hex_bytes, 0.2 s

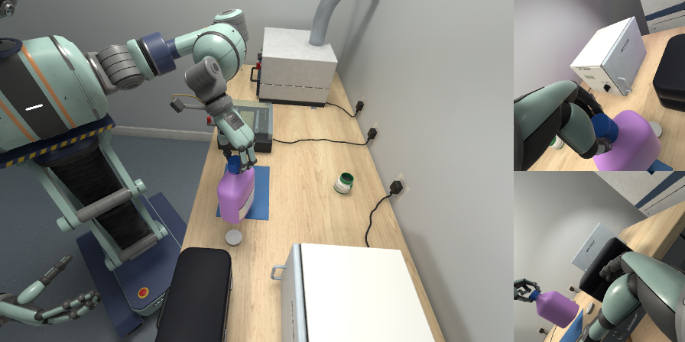R -370 568 171, 65 1 76, 76 0 -65, 96, tips 15 -13 123, 21 106 124, 4 106 126, -12 107 122. L -29 437 418, 2 100 1, -77 1 63, 30, tips 15 -23 124, 23 -69 126, 5 -66 125, -11 -43 55. Camera 697, 4 74 67, 100 -5 0

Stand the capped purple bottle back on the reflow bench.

8008008008008008000008008008008008008008008008008008008006E96038257EA80576ED73800800800800800800800800800800800800
